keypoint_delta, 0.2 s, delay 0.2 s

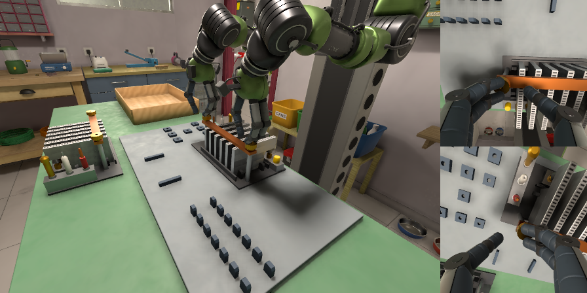R -54 203 617, 1 100 -2, 84 -2 -55, 27, tips 0 -24 146, 12 19 145, -12 20 146. L 67 203 443, 1 100 -2, -48 3 87, 27, tips 0 23 146, 12 -22 145, -12 -20 145. Base. Camera 348, 1 47 88, 100 -2 0

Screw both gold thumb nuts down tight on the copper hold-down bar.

R501495500494500511500502496t500500500i500509503m500505502 L502496499500498511497501499t500500500i500498502m500494502
